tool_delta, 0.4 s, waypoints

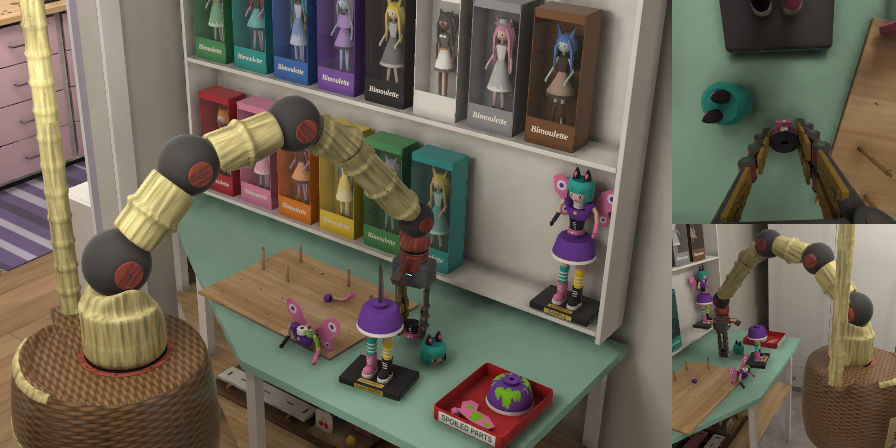R 171 1239 2006, 0 100 0, -87 0 49, 36. Base. Camera 2064, 0 44 90, 100 1 0

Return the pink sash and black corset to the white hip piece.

R565498366500500500496
